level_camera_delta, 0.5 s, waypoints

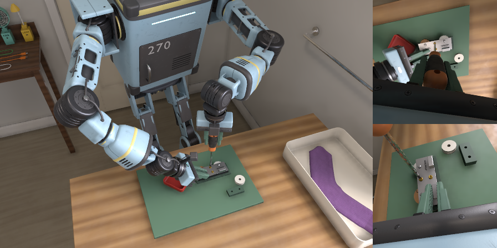R 56 896 618, 72 65 25, 33 0 -95, 10. L 82 752 653, 0 100 2, 100 0 -8, 32. Base. Camera 942, -1 72 70, 100 1 0

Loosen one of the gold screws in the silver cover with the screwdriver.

R500500500500500500490 L500506500500500500469 B500500500
